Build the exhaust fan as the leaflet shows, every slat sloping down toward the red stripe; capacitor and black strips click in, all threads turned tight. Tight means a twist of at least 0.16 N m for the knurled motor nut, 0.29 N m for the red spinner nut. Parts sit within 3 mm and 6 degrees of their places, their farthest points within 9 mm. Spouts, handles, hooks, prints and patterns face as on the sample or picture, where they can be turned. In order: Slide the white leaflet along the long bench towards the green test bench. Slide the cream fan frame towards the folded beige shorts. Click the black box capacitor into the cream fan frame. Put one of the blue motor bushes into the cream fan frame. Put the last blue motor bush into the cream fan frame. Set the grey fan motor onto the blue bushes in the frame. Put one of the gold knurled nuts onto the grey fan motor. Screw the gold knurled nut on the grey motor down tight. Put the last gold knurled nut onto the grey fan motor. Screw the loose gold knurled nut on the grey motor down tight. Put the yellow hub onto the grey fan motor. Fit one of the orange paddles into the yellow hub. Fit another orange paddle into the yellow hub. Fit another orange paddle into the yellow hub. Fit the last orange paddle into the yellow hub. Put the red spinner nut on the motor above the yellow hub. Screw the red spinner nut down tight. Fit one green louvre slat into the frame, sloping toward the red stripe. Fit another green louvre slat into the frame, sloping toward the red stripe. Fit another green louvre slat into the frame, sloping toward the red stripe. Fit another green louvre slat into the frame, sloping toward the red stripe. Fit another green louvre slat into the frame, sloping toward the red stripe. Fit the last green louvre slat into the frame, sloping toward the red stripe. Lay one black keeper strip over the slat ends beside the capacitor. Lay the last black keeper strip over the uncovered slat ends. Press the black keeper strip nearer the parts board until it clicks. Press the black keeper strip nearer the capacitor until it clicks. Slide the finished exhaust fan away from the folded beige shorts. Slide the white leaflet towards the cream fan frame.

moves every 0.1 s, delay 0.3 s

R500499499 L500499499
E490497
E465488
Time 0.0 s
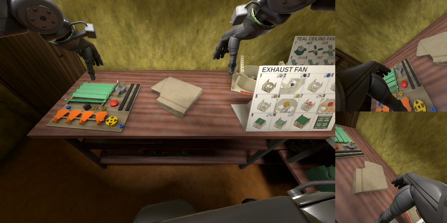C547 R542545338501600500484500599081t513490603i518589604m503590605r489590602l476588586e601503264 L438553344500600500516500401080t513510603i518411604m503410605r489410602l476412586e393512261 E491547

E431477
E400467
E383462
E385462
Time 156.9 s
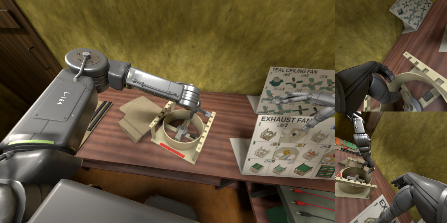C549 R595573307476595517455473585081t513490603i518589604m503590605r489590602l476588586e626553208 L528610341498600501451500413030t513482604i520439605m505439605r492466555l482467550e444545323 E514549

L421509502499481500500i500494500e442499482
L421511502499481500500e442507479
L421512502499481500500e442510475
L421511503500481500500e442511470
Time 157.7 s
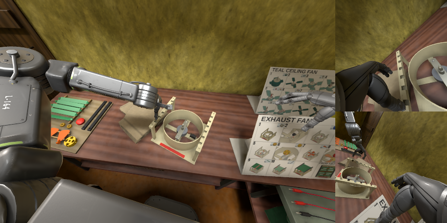C549 R595573307476595517455473585081t513490603i518589604m503590605r489590602l476588586e626553208 L483610343499600500492500400070t513502604i520419605m505419605r492466555l482467550e409541312 E514549

L421512502500481500500
L421511503500481500500
L421511503500482501500
L422511503500482501500
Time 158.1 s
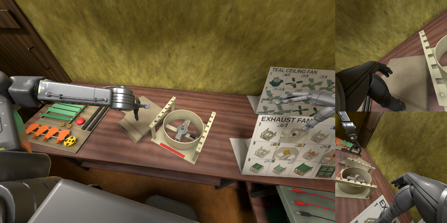C549 R595573307476595517455473585081t513490603i518589604m503590605r489590602l476588586e626553208 L458614344499600500513500401070t513502604i520419605m505419605r492466555l482467550e392547298 E514549

L422511502500481501500
L422511502500481500500
L422511502500481500500
L422511502500482500500
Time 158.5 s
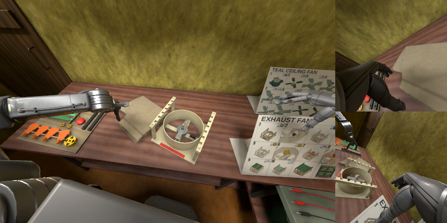C549 R595573307476595517455473585081t513490603i518589604m503590605r489590602l476588586e626553209 L436617346500600500530500405070t513502604i520419605m505419605r492466555l482467550e380554282 E514549

L422511503501482501500
L422511503501481501500
L422511503501481501500
L423510503500481501500
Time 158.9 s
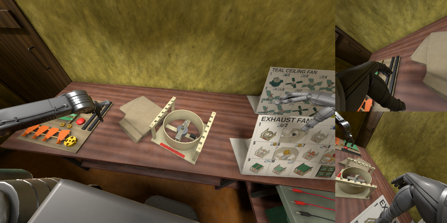C549 R595573307476595517455473585081t513490603i518589604m503590605r489590602l476588586e627553209 L408621347500600499552499414070t513502604i520419605m505419605r492466555l482467550e375558268 E514549

L423510503500481501500
L423511503500481501500
L425514503501481500500
L431517503501482500500
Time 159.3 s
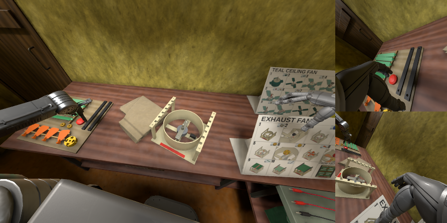C549 R595573307476595517455473585081t513490603i518589604m503590605r489590602l476588586e627553209 L386625348500600500567499425070t513502604i520419605m505419605r492466555l482467550e373559263 E514549

L448524502501484501500
L466530502501487501500
L484529501501491501500
L494524501
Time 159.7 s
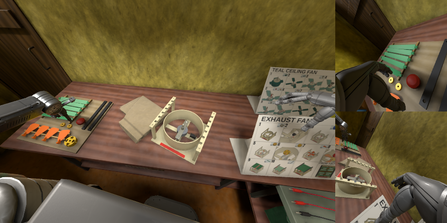C549 R595573307476595517455473585081t513490603i518589604m503590605r489590602l476588586e627553209 L358630349501600499582499443070t513502604i520419605m505419605r492466555l482467550e374558265 E514549

L499515500
hold
hold
hold
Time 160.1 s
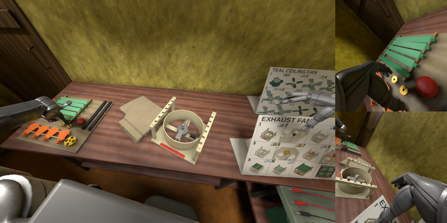C549 R595573307476596517455473585081t513490603i518589604m503590605r489590602l476588586e627553209 L349639350501600500588499453070t513502604i520419605m505419605r492466555l482467550e376558272 E514549

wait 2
L501499499
L502499499
hold
L502499500
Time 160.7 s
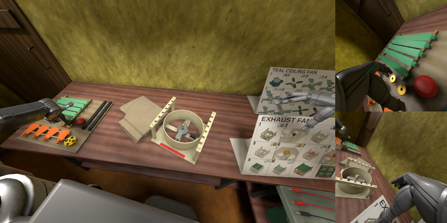C549 R595573307476596517455473585081t513490603i518589604m503590605r489590602l476588586e627553209 L349641350500600500589500454070t513502604i520419605m505419605r492466555l482467550e377559273 E514549

hold
hold
hold
hold
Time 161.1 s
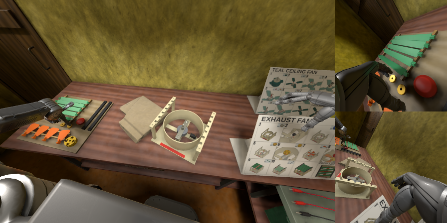C549 R595573307476596517454473585081t513490603i518589604m503590605r489590602l476588586e627553209 L350641350500600500589500454070t513502604i520419605m505419605r492466555l482467550e377559273 E514549

Lm500501500
Lt500502500i498497500m499512498
Lt500505500i495494500m499534484
Lt500507499i494493499m499539469
Lt500506499i495496499m500526464
Li498498499
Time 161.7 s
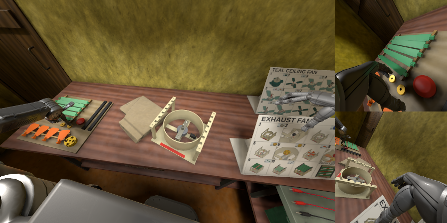C549 R595573307476596517454473585081t513490603i518589604m503590605r489590602l476588586e627553209 L350641350500600500589500454070t513502604i520419605m505420605r492466555l482467550e377559274 E514549

Li499499500m501503491
Lm501502495
hold
L500500499t500495501i499505501
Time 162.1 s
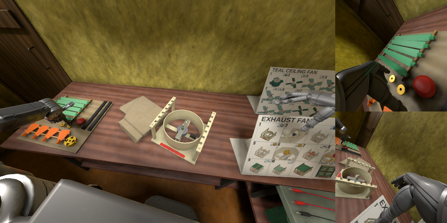C549 R595573307476596517454473585081t513490603i518589604m503590605r489590602l476588586e627553209 L350641350500600500589500454061t513510603i513412604m504462568r492466555l482467550e377559274 E514549

L500501499t500489501i499511501m500500499
L500503499t500488501i500515501
L500503499t500488500i500513500
L500503499t500489500i500513500
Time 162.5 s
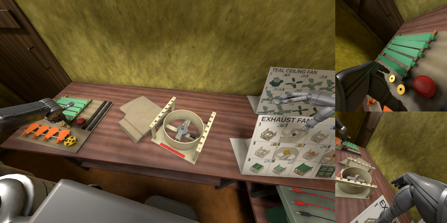C549 R595573307476596517455473585081t513490603i518589604m503590605r489590602l476588586e627553209 L350641350500600500589500454058t513509604i513413604m505464563r492466555l482467550e377559274 E514549

L500503499t500488500i500506500
L500503499t500495500i500505500
L501503499t500497500i500503500
L501503499t500498500
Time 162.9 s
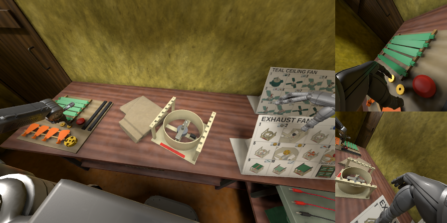C549 R595573307476596517455473585081t513490603i518589604m503590605r489590602l476588586e627553209 L350642350500600500589500454037t513495605i513429605m505464563r492466555l482467550e377559274 E514549

L501503499t500499500i500502500
L500504499t501494499i501507499m500500499r500500499l500500499
L500504499t500499500i500501500m499500500r500500501l500500501
L500503499i500498500m499500500r500500501
